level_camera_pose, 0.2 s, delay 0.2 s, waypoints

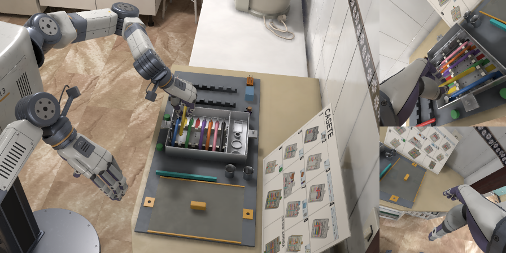R -190 810 637, 0 100 0, 94 0 -33, 96, tips 15 -12 123, 21 106 124, 4 106 125, -13 107 122, -28 104 102. L 1 999 1067, 2 99 13, -100 1 9, 0, tips 15 -37 124, 16 -57 125, 6 -45 63, -10 -42 57, -22 -41 51. Base. Camera 1078, 1 71 71, 100 -2 0
R453703409500600500594500467096t500500500i500500500m500500500r500500500l500500500 L500750517502599513400501509000t500500500i500500500m500500500r500500500l500500500 B500500500

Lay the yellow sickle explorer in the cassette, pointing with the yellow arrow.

R453702409500600500594500467096 L499751510502599514400501508000t501488497i502511496l500499500
